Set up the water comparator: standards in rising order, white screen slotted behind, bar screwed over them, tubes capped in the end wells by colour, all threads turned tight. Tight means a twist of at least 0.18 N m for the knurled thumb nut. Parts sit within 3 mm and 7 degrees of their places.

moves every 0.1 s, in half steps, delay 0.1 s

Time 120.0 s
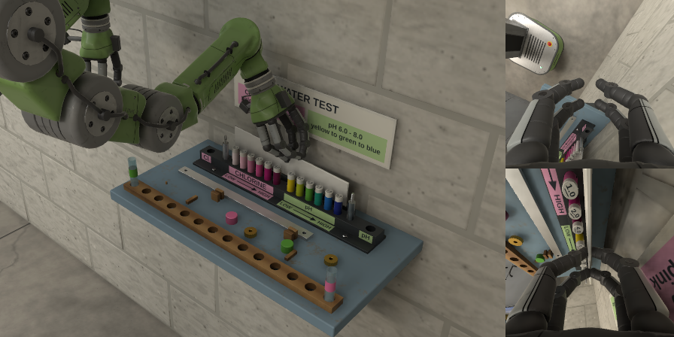C532 R524663520544587476566488575000t519493646i518507646m482505645r482496645e459615468 L417652569500600500519500598016t518516646i518484647m482484647r482516647e375613509

hold
hold
hold
R498498496503500501500
R498500496503498501500
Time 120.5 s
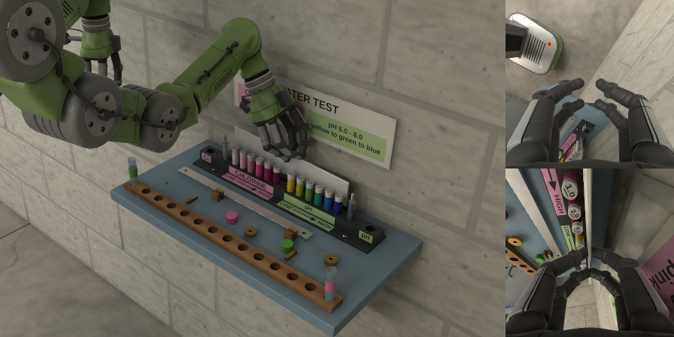C532 R524663520543587476566488575000t519493646i518507646m482505645r482496645e459616468 L417652569500600500519500598016t518516646i518484647m482484647r482516647e375613509

R498504496501498502500
R498508496
R503508501
R506508504
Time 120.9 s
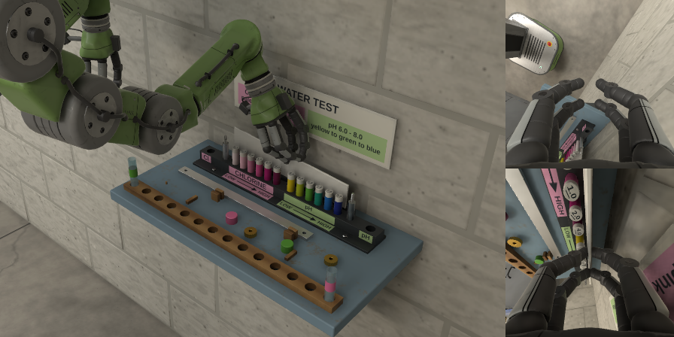C532 R524665520543587477565488575000t519493646i518507646m482505645r482496645e459616467 L417652569500600500519500598016t518516646i518484647m482484647r482516647e375613509

R505508502
R502508495
R504506489
R506504489
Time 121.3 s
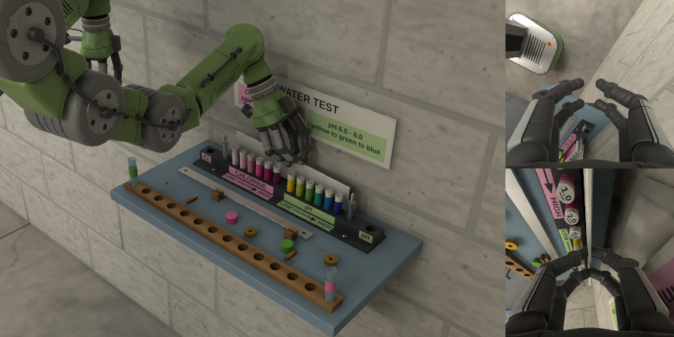C532 R525667520543587477565488575000t519493646i518507646m482505645r482496645e460616468 L417652569500600500519500598016t518516646i518484647m482484647r482516647e375613509

R501510493498500496500
R497518499496500495500
R494520502496500495500
R497518503498500496500
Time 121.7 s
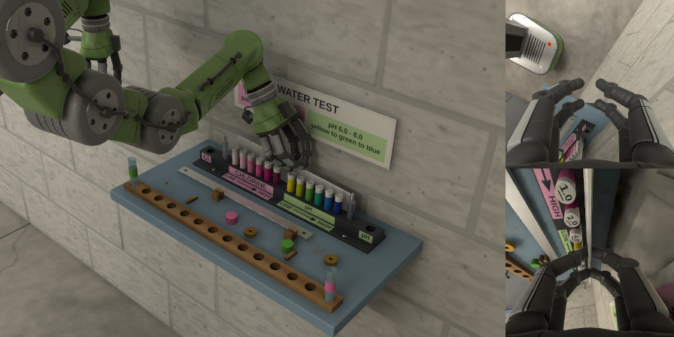C532 R525670520545586475565488575000t519493646i518507646m482505645r482496645e459616468 L417652569500600500519500598016t518516646i518484647m482484647r482516647e375613509

R496514502498500496500
R496508500
R497502499
hold
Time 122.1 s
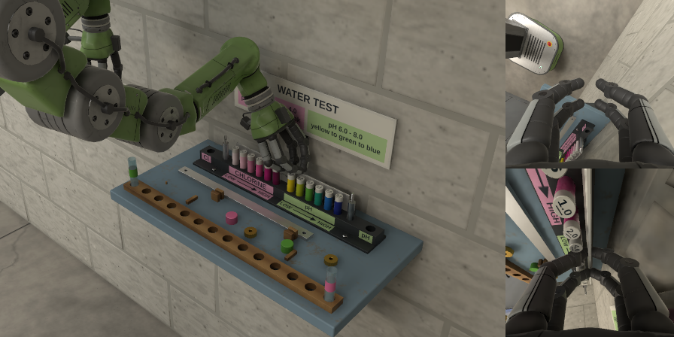C532 R525673521546585474565488575000t519493646i518507646m482505645r482496645e459616469 L417652569500600500519500598016t518516646i518484647m482484647r482516647e375613509

hold
hold
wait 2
R497498499
hold
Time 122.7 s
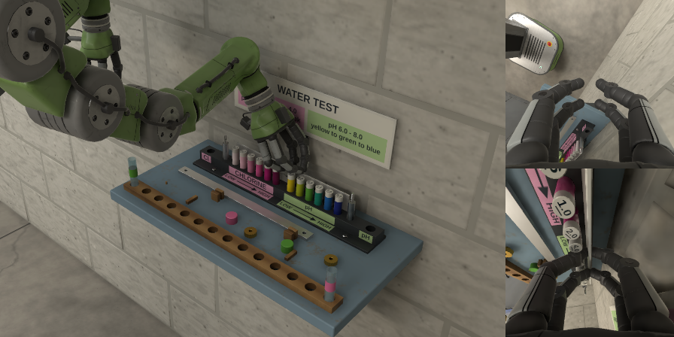C532 R525673521546585474565488575000t519493646i518507646m482505645r482496645e459616469 L417652569500600500519500598016t518516646i518484647m482484647r482516647e375613509

hold
hold
R500498500495500504500t500510495i500485493m500486493r500514493
R500498500492500506500t499500500i500499500m500499500r500501500
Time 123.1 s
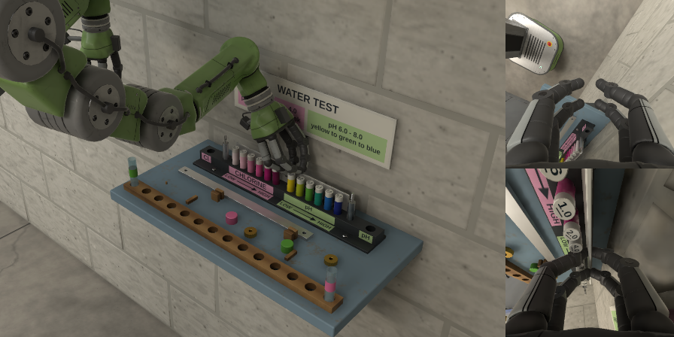C532 R525673521546585474565488575000t519493646i518507646m482505645r482496645e459615470 L417652569500600500519500598016t518516646i518484647m482484647r482516647e375613509

R499496498497500503500t500499500i500501500m500501500r500499500
R498496494504500498500t500499500i500501500m500501500r500499500
R498490494t500499499i500501499m500501499r500499499
R498482494504500498500t500498499i500502499m500502499r500498499
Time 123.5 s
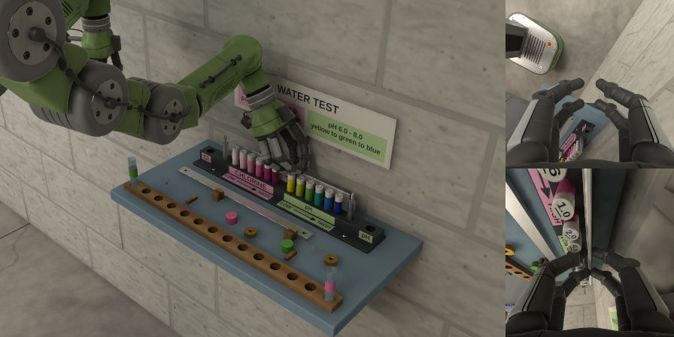C532 R525672521545585473565490576002t518491646i518509647m482508646r482493646e459615470 L418652569500600500519500598016t518516646i518484647m482484647r482516647e375613509

R497470493504498500500t500495500i500505499m500505500r500494500
R495460489508498503500m500505501r500494501
R485458476510498513500m500504501r500495501
R477464466509498522500i500501501
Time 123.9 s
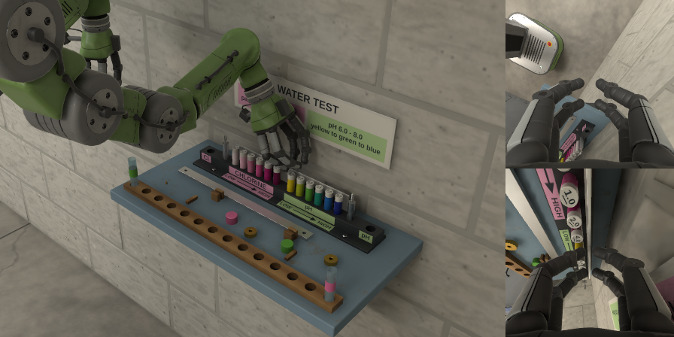C532 R524666520544587477564488576011t518486646i518513646m482512646r482488646e458617466 L417652569500600500519500598016t518516646i518484647m482484647r482516647e375613509

R482478473505500517500
Rm500501500r500499500
hold
R499500498500500500500
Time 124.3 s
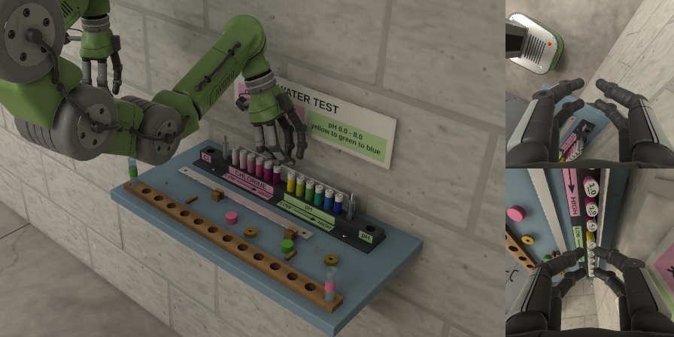C532 R521662516535591481565491576012t518486646i518514647m482513646r482486646e459618463 L417652569500600500519500598016t518516646i518484647m482484647r482516647e375613509

hold
hold
hold
hold
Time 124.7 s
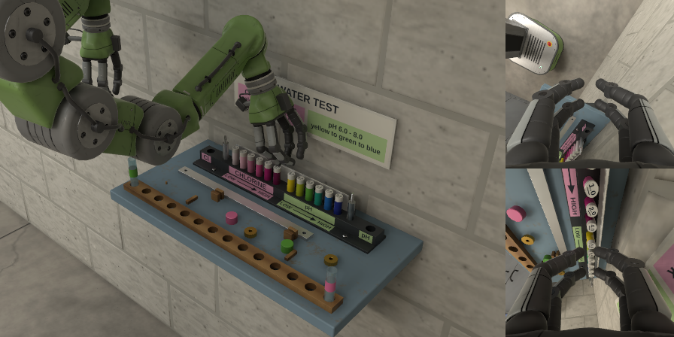C532 R521662516535591481565491576012t518486646i518514647m482514646r482486646e459618463 L417652569500600500519500598016t518516646i518484647m482484647r482516647e375613509

R500500496
R500500496
hold
hold
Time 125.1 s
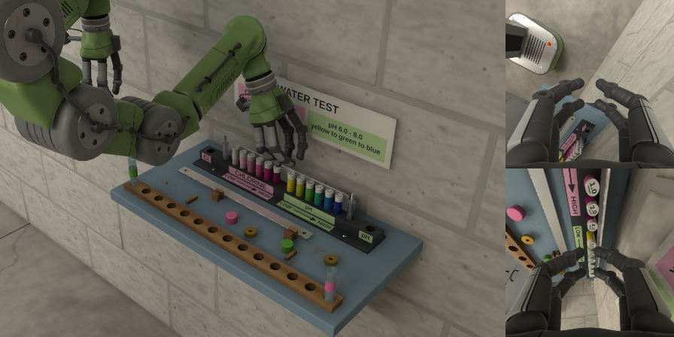C532 R521663516535591481565491576012t518486646i518514647m482514646r482486646e459618463 L417652569500600500519500598016t518516646i518484647m482484647r482516647e375613509

R489500496502500506500t500497500i500503499m500504500r500497500
R476504495505500511500t500491500i500509499m500509500r500491500
R459516491511500519500i500509500
R446528491516498526500
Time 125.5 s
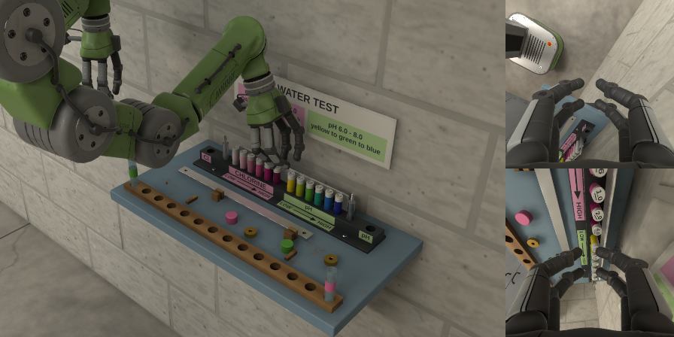C532 R516664515528595484565493576026t518478646i518520646m482520646r482480646e458620461 L417652569500600500519500598016t518516646i518484647m482484647r482516647e375613509

R436536488518498531500
R434538489518500531500
R439548489517500530500
R449556492513500525500
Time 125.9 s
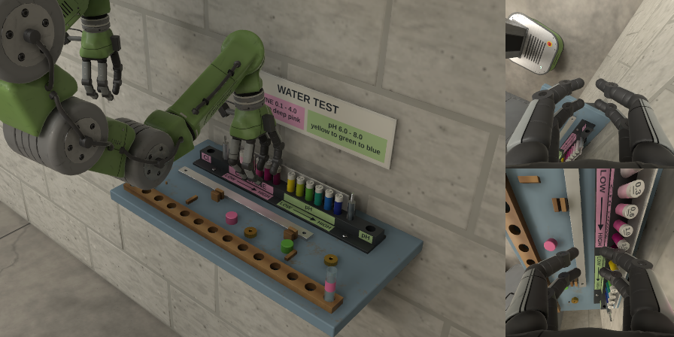C532 R503673514508600496565498576030t518477646i518523647m482523646r482477646e455626453 L417652569500600500519500598016t518516646i518484647m482484647r482516647e375613509

R467556495507500517500
R486544497
R497526497503500503500
R499508498503500501500
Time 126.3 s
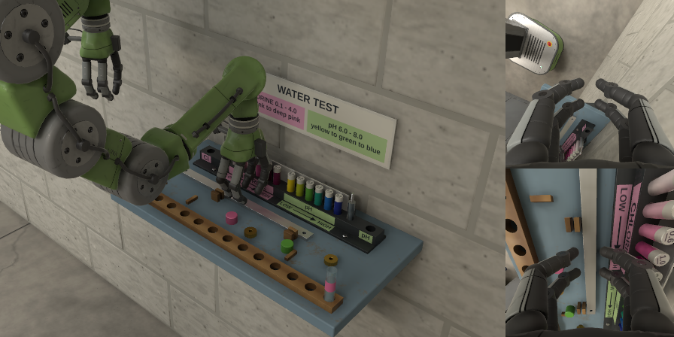C532 R498683513500600500565500576030t518477646i518523647m482523646r482477646e454629450 L417652569500600500519500598016t518516646i518484647m482484647r482516647e375613509

hold
hold
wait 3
R500498500
hold
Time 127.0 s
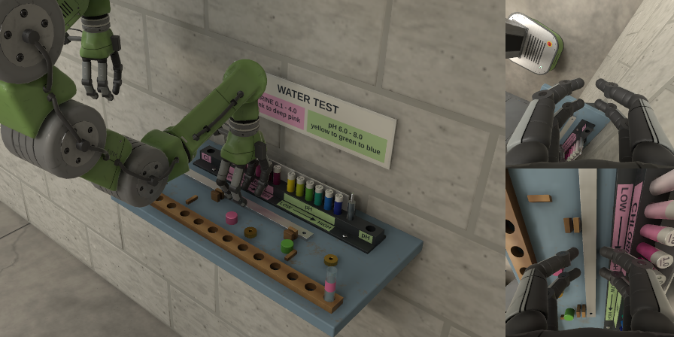C532 R498683513500600500566500576030t518477646i518523647m482523646r482477646e454629450 L417652569500600500519500598016t518516646i518484647m482484647r482516647e375613509

hold
hold
R499510498
R499520498
R499522498
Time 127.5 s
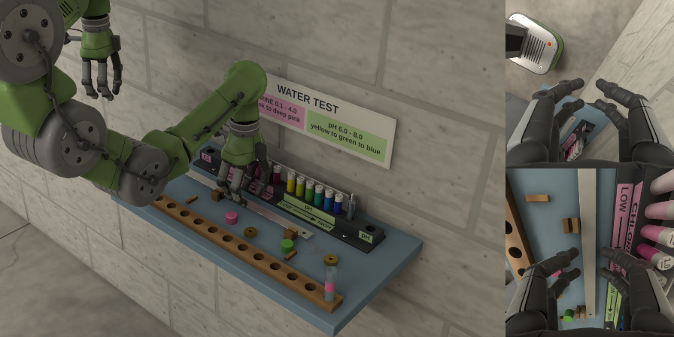C532 R498684513500600500565500576030t518477646i518523647m482523646r482477646e454629450 L417652569500600500519500598016t518516646i518484647m482484647r482516647e375613509

R499514498
R498508496
hold
hold
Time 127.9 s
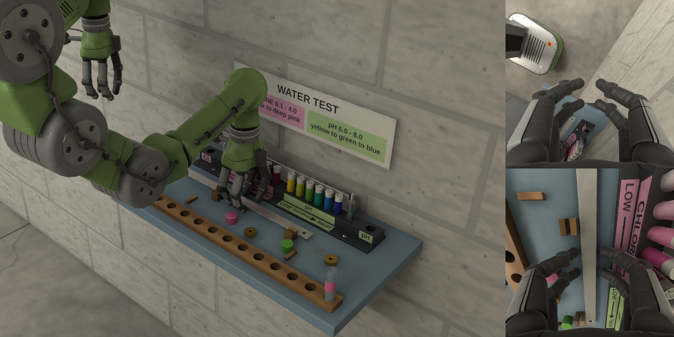C532 R498687513500600500565500576030t518477646i518523647m482523646r482477646e454630450 L417652569500600500519500598016t518516646i518484647m482484647r482516647e375613509

hold
Rt500502500i500497500m500498500r500502500
R499500498t500504500i500495500m500496500r500504500
Rt500504500r500504500
Rt500504500i500495500m500496500r500504500
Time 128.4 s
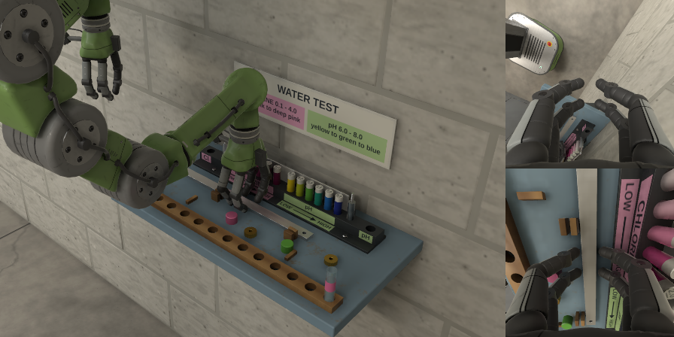C532 R498687513500600500566500576024t518480646i518520647m482520646r482480646e454630450 L417652569500600500519500598016t518516646i518484647m482484647r482516647e375613509

Rt500504500i500495500m500496500r500504500
Rt500504500i500495500m500496500r500505500
Rt500499500i500499500m500499500r500501500
Rt500510496i500485494m500486494r500514494
Rt500520491i500471485m500472486r500528486
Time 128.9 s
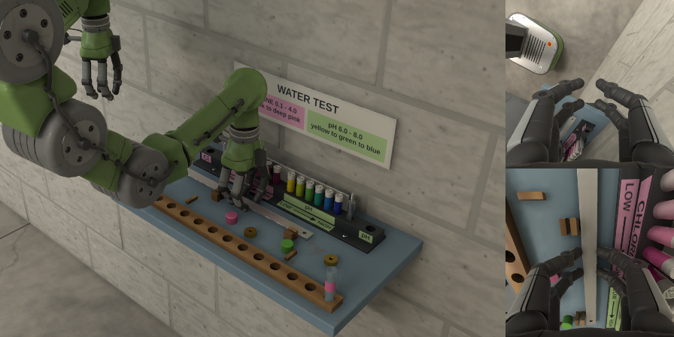C532 R498687513500600500566500576018t518483646i518517647m482517646r482483646e454630450 L417652569500600500519500598016t518516646i518484647m482484647r482516647e375613509

Rt500527486i500462477m500463478r500538478
R499496498m500464479r500536479
R498484496t500519490i500470482m500470483r500532482
R504462498t500520489i500469481m500469482r500533481
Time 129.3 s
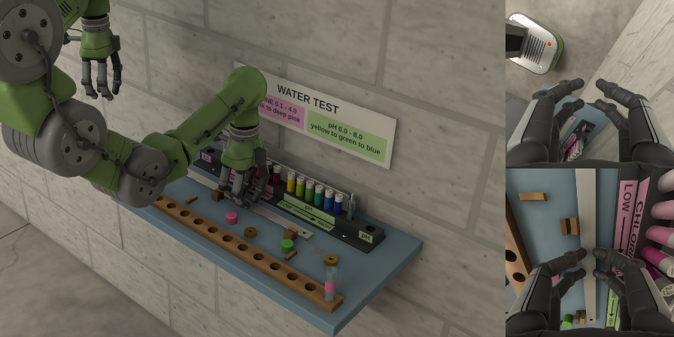C532 R498686513500600500566500575007t518489644i518512644m482512644r482486645e454629450 L417652569500600500519500598016t518516646i518484647m482484647r482516647e375613509

R522430506i500468481m500469481r500534480
R543410510
R565410514
R579424516
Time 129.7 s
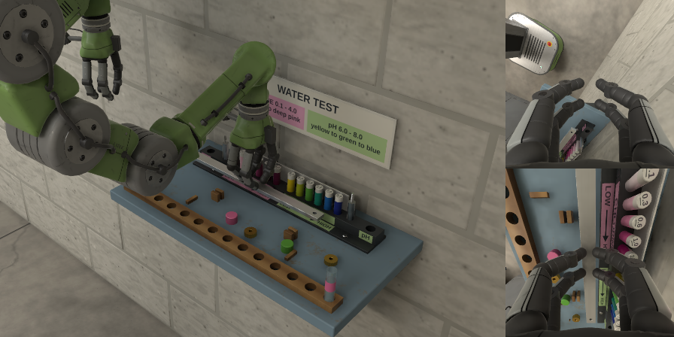C532 R506670515500600500566500576007t518489644i518511645m482512645r482486645e460623455 L417652569500600500519500598016t518516646i518484647m482484647r482516647e375613509

R579436516
R565452514
R541480509
R519504503
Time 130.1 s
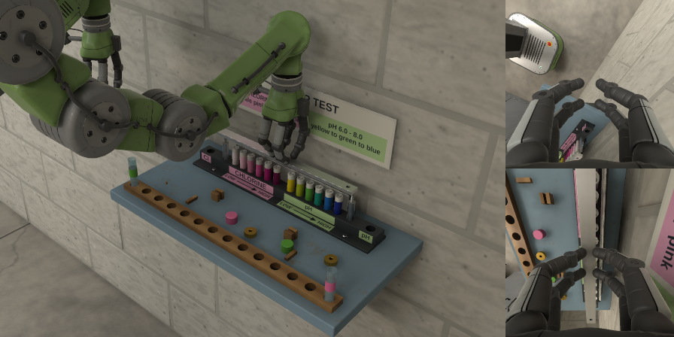C532 R519661518499600500566500576007t518489644i518511645m482512645r482486645e469614461 L418652569500600500519500598016t518516646i518484647m482484647r482516647e375613509

R506508499
hold
hold
hold
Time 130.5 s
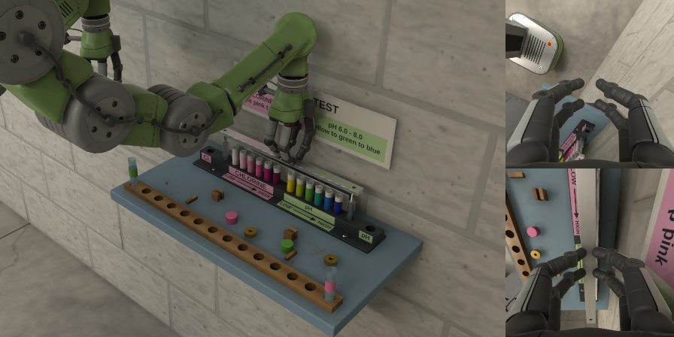C532 R521662519500600500566500576007t518489644i518511645m482512645r482486645e471613462 L417652569500600500519500598016t518516646i518484647m482484647r482516647e375613509

hold
R497500499
R497502499500502500500
R497504497
R497506497
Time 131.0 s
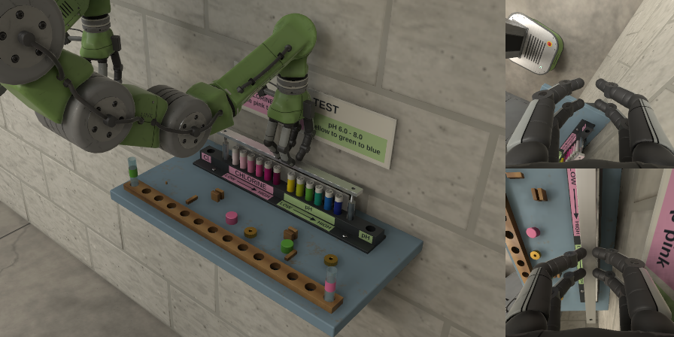C532 R521663519500600500566500575007t518489644i518511645m482512645r482486645e471613462 L418652569500600500519500598016t518516646i518484647m482484647r482516647e375613509

R497510497
R497512499
R499514498
R499514498
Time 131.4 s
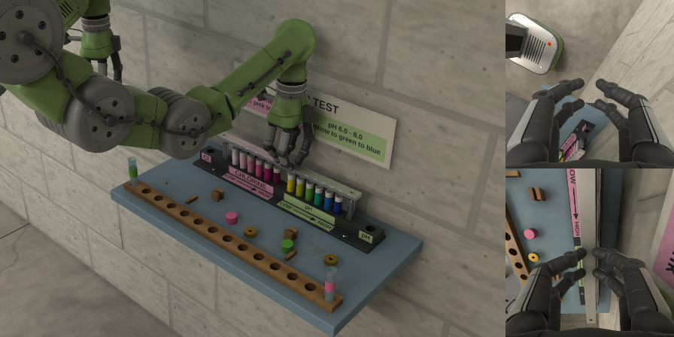C532 R521666519500600500566500575007t518489644i518511645m482512645r482486645e470614461 L417652569500600500519500598016t518516646i518484647m482484647r482516647e375613509

R497512497
R497506499
hold
R499498498
